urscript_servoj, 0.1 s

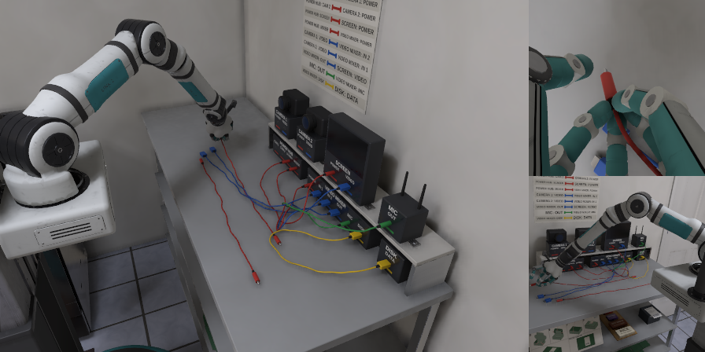R joints -41 63 76 82 18 77, 603 567 69, 25 62 -74, -28 -69 -67, 30, tips 0 -44 147, 6 -1 145, 6 11 149, -7 9 148, -12 -1 148. Torso joints 790. Base. Camera 206 -791 755, 34 78 -53, 92 -40 0
servoj([-0.7077, 1.0949, 1.3212, 1.4323, 0.3163, 1.3512])
rq_move(207)
set_thumb([0.000, -0.044, 0.147])
set_index([0.006, -0.001, 0.145])
set_middle([0.006, 0.011, 0.149])
set_ring([-0.007, 0.009, 0.148])
set_little([-0.012, -0.001, 0.148])
set_torso([0.790])
set_base([0.000, 0.000, 0.0000])

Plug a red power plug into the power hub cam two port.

servoj([-0.7085, 1.0924, 1.3257, 1.4418, 0.3100, 1.3484])
rq_move(231)
set_index([-0.009, 0.004, 0.133])
set_middle([0.005, 0.007, 0.147])
set_ring([-0.005, 0.007, 0.147])
set_little([0.000, 0.001, 0.141])
